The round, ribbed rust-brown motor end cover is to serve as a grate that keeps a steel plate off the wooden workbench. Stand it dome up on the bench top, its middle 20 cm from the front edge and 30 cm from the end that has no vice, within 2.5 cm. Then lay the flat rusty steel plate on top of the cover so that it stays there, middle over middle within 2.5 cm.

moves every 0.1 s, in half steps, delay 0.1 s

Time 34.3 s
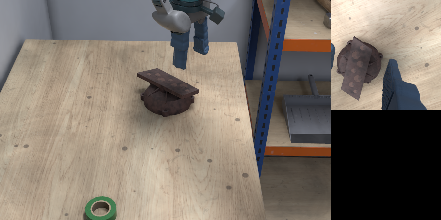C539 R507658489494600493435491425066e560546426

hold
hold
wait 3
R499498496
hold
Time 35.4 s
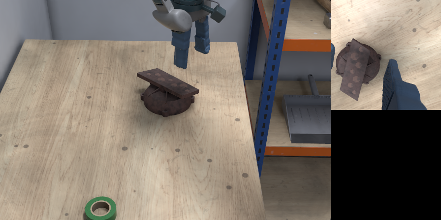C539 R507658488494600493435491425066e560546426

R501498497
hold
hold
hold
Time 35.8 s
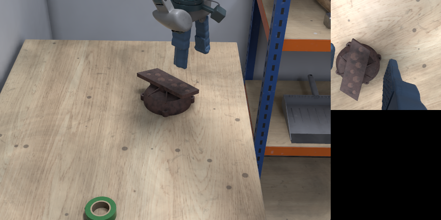C539 R507658488494600493435491425066e560546426

done
